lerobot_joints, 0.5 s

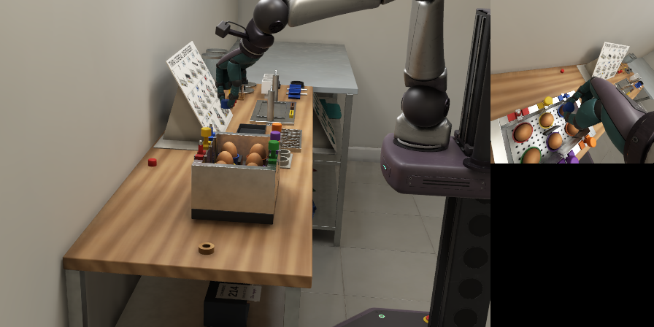R joints -65 26 -47 86 -17 61 83, 550 177 245, 7 7 -99, 64 -77 -1, 10, tips 15 29 124, 15 63 125, 7 45 63, -10 42 56, -22 42 51. Torso joints 584. Base. Camera 375 1628 593, 8 -94 -33, -99 -10 3
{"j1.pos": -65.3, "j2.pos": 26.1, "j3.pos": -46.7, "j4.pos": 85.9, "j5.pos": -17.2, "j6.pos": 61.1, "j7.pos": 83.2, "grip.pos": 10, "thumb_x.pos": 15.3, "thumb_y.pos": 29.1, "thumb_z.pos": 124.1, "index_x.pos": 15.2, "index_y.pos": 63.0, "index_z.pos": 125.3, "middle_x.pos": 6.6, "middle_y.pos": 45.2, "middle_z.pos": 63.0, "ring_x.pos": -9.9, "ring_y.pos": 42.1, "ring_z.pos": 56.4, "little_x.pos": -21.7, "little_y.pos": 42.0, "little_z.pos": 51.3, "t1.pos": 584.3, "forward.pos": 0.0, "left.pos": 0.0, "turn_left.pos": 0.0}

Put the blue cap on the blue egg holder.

{"j1.pos": -55.1, "j2.pos": 30.3, "j3.pos": -45.3, "j4.pos": 87.3, "j5.pos": -13.9, "j6.pos": 51.3, "j7.pos": 77.6, "grip.pos": 0, "thumb_x.pos": 16.6, "thumb_y.pos": 39.1, "thumb_z.pos": 121.8, "index_x.pos": 17.1, "index_y.pos": 53.2, "index_z.pos": 122.1, "middle_x.pos": 6.6, "middle_y.pos": 45.0, "middle_z.pos": 63.2, "ring_x.pos": -10.0, "ring_y.pos": 42.3, "ring_z.pos": 56.2, "little_x.pos": -21.3, "little_y.pos": 41.8, "little_z.pos": 51.4, "t1.pos": 584.4, "forward.pos": 0.0, "left.pos": 0.1, "turn_left.pos": 0.0}
